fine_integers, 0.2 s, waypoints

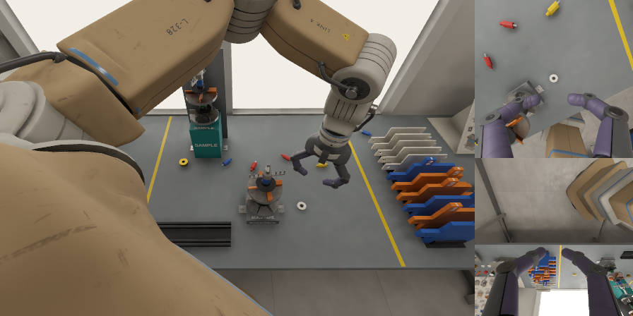R 353 -299 312, 18 18 -97, -71 70 0, 24, tips 0 -21 146, 0 20 147. L 432 173 132, 0 0 -100, 30 -95 0, 39, tips 0 28 130, 0 -27 131. Base. Head 48 50. Camera 70 56 609, 43 48 -77, 74 -67 0
35266,-29924,31161,-11182,26758,1420,2430,0,-2084,14579,0,2006,14665,43242,17288,13211,-31025,-4757,17,3870,0,2786,13008,0,-2744,13062,0,0,0,8373,8721

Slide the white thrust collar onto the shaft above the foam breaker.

35177,-29959,31190,-11181,26756,1415,2431,0,-2147,14584,0,2017,14660,43202,17309,12106,-31028,-4759,10,3873,0,2779,13009,0,-2817,13053,-29,-4,2,8371,8721
